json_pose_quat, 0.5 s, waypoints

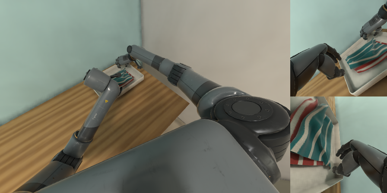R 780 -97 859, 52 7 -85, 15 98 17, 37, tips 17 20 123, 26 73 125, 6 73 125, -15 73 121. L 552 72 975, 23 7 -97, -94 -25 -24, 32, tips 17 -23 123, 26 -71 125, 6 -71 124, -15 -71 121. Base. Head -22 58. Camera 114 -26 1407, 49 -20 -85, -38 -93 0
{"right": {"position": [0.780, -0.097, 0.859], "rotation": [0.265, 0.093, 0.958, 0.061], "gripper": 0.037, "thumb": [0.017, 0.020, 0.123], "index": [0.026, 0.073, 0.125], "middle": [0.006, 0.073, 0.125], "ring": [-0.015, 0.073, 0.121]}, "left": {"position": [0.552, 0.072, 0.975], "rotation": [0.098, -0.788, 0.603, -0.072], "gripper": 0.032, "thumb": [0.017, -0.023, 0.123], "index": [0.026, -0.071, 0.125], "middle": [0.006, -0.071, 0.124], "ring": [-0.015, -0.071, 0.121]}, "base": [0.000, 0.000, 0.000], "head": [-0.385, 1.011]}

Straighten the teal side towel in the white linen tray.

{"right": {"position": [0.777, -0.100, 0.873], "rotation": [0.265, 0.093, 0.958, 0.062], "gripper": 0.036}, "left": {"thumb": [0.017, -0.022, 0.123], "index": [0.025, -0.071, 0.124]}, "head": [-0.383, 1.011]}
